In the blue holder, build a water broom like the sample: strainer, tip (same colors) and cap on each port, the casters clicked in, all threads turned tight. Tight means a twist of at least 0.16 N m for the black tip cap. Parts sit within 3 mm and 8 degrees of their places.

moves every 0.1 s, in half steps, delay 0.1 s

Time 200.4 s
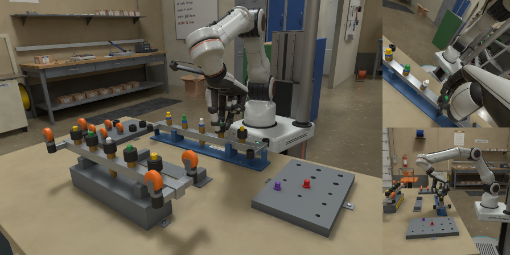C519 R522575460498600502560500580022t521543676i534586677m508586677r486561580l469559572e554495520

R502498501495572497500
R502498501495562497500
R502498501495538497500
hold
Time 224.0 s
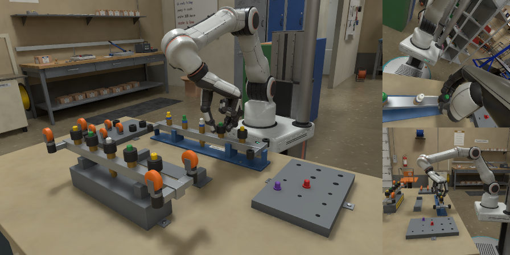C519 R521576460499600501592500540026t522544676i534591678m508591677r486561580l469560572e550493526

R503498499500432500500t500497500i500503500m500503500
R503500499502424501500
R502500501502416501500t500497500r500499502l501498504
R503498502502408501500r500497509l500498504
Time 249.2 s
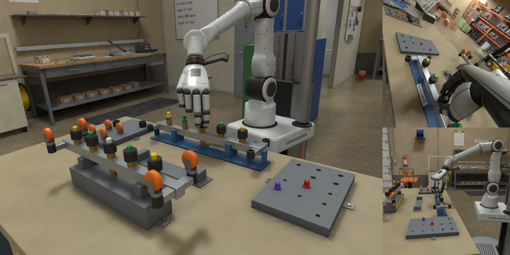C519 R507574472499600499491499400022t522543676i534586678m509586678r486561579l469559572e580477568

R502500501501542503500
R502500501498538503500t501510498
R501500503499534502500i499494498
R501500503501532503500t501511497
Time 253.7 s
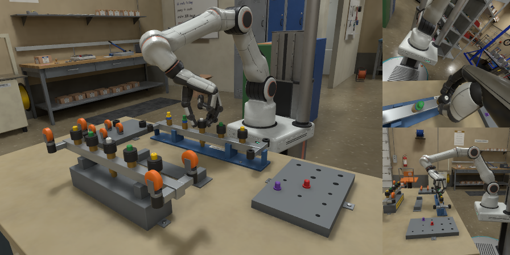C519 R506575473503600500597497524028t521540677i534589678m509589678r486561581l469559573e545492532

R500498500500432500500t500498500m500507500r500498506l500500504
R502500501500422500500r499499505l501498506
R503500499502412501500m500501500r499500505l500499505
R503498499502404501500t500501500r500501504
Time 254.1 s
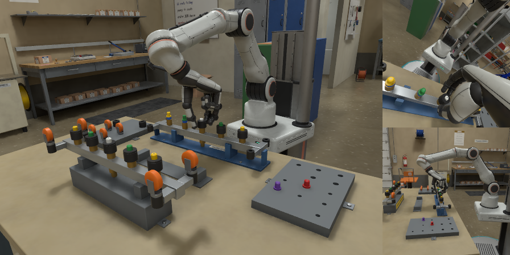C519 R506575473503600500576498565037t521537677i534595678m509596678r486559586l469558578e546494528

R503498499502398501500r500500503l501498504
R502498501502394501500r500500503l502498504
R502498501503392502500r500499502l501499503
R502496501502390501500r500499502
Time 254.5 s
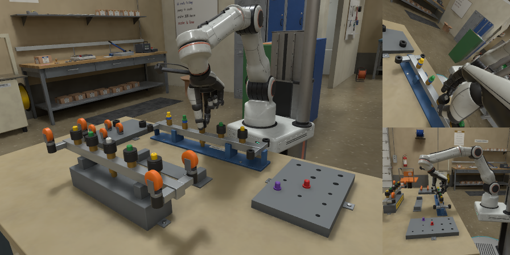C519 R506575472502600502511498599037t521538677i534595678m509596678r486559591l470555583e556491527

R502496501501390503500
R501496503499394502500r500499501
R503496502499396502500r500499501
R503496502499398502500
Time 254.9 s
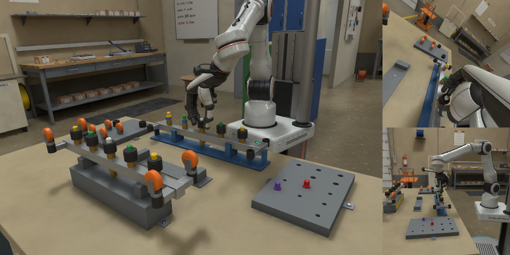C519 R506574472500600504428497569037t521538677i534595678m509596678r486558593l469556584e571480546

R503496502499400502500
R502498501497404501500
R501498503496408499500
R502496504496412499500
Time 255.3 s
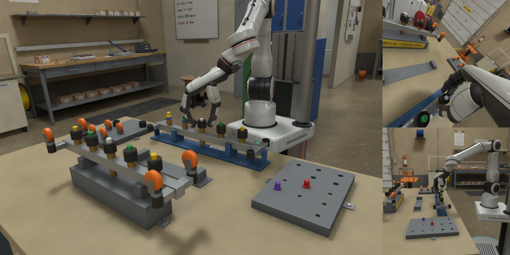C519 R506575472498600505400498501037t521538677i534595678m509596678r486557594l469556584e579477567

R502496504496424502500
R503496502496436502500
R502496501496446499500
R499496502496456499500
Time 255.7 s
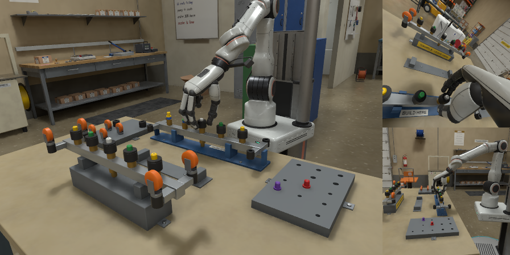C519 R506575472496600504412499453037t521538677i534595678m509596678r486557594l469556584e584478576

R498496503496464499500
R498498503497466501500
R499498502497470501500
R499498502498472499500
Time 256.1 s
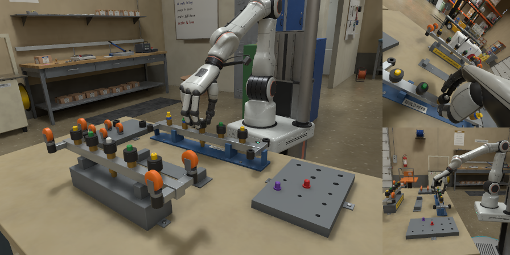C519 R506575472496600502430499428037t521538677i534595678m509596678r486557594l469556584e587478578

R499496502498472499500
R499498502498472499500
R499498502498472499500
R499498502498470499500
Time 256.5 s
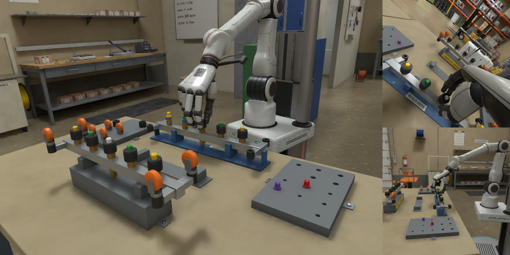C519 R507575472496600501450499413037t521538677i534595678m509596678r486557594l469556584e587478576

R500498500498466499500
R500498500498464499500
R499500502498460499500
R499500502499454497500
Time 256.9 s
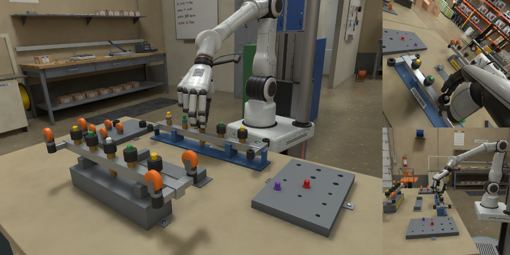C519 R507575472496600500471499404037t521538677i534595678m509596678r486557594l469556584e585478573

R499498502499448497500
R499500502499444497500
R499500502499436497500
R499500502501428498500
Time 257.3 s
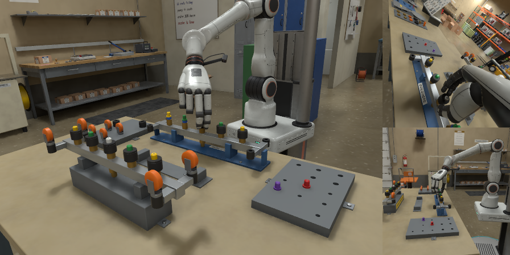C519 R507575472497600498509499400037t521538677i534595678m509596678r486557594l469556584e578477567

R499500502501424498500
R499500502502418497500
R499502502503416495500
R499502502505416496500
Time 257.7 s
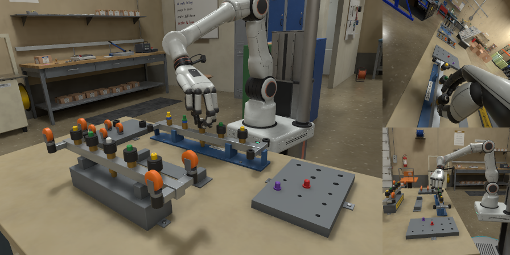C519 R507574472498600497563499422036t521538677i534595678m509596678r486557594l469556584e563480556

R501502503504418498500
R501500503504430498500
R500500500504458498500
R499500502504486498500
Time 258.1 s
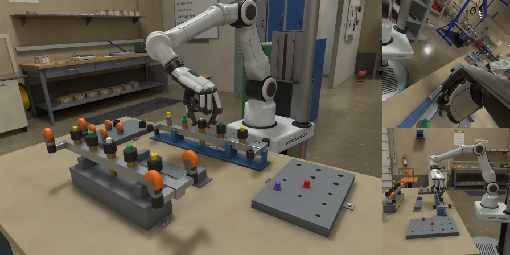C519 R506575472501600496597498475036t521538677i534595678m509596678r486557594l469556584e549486543

hold
hold
R499500502506504502500t500504500i500496500m500497500
R496498502508506503500t500506500i500494500m500494500
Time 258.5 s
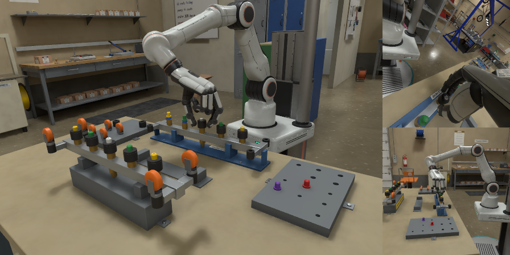C519 R506575473502600498597498477036t521538677i534595678m509596678r486557594l469556584e549487542

R498498503505506503500t500506500i500494500
R499498504502506501500t500503499i500498499m500498499
R501498503500506500500t500506498i499496498m500497498r500500498l501500498
R499498504500512500500t500501500i500497500m500497500r500500501l501500500
